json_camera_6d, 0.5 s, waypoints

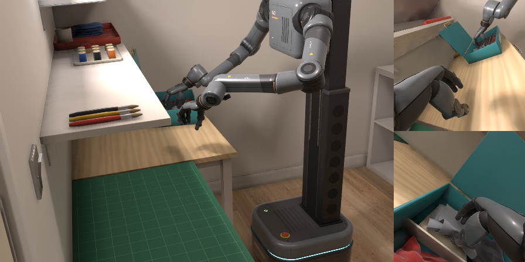R -124 -121 2270, -16 92 36, -98 -9 -20, 35, tips 16 21 124, 26 73 125, 6 72 125, -15 73 121. L -20 -31 1831, -12 83 54, 70 46 -55, 40, tips 17 -18 124, 26 -75 125, 6 -75 124, -15 -76 121. Base. Camera 1581, -6 -92 -38
{"right": {"position": [-0.124, -0.121, 2.270], "rotation": [0.147, 0.377, -0.914, -0.976, -0.092, -0.195], "gripper": 0.035, "thumb": [0.016, 0.021, 0.124], "index": [0.026, 0.073, 0.125], "middle": [0.006, 0.072, 0.125], "ring": [-0.015, 0.073, 0.121]}, "left": {"position": [-0.020, -0.031, 1.831], "rotation": [0.703, -0.311, 0.639, 0.700, 0.458, -0.547], "gripper": 0.040, "thumb": [0.017, -0.018, 0.124], "index": [0.026, -0.075, 0.125], "middle": [0.006, -0.075, 0.124], "ring": [-0.015, -0.076, 0.121]}, "base": [0.000, 0.000, 0.000]}

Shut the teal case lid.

{"right": {"position": [-0.126, -0.258, 2.238], "rotation": [0.122, 0.379, -0.917, -0.922, -0.298, -0.246], "gripper": 0.036, "thumb": [0.017, 0.021, 0.124], "index": [0.025, 0.072, 0.125], "middle": [0.006, 0.073, 0.125], "ring": [-0.015, 0.073, 0.121]}, "left": {"position": [-0.020, -0.031, 1.831], "rotation": [0.703, -0.311, 0.639, 0.700, 0.458, -0.547], "gripper": 0.040, "thumb": [0.017, -0.018, 0.124], "index": [0.026, -0.075, 0.125], "middle": [0.006, -0.075, 0.125], "ring": [-0.015, -0.076, 0.121]}, "base": [0.000, 0.000, 0.000]}
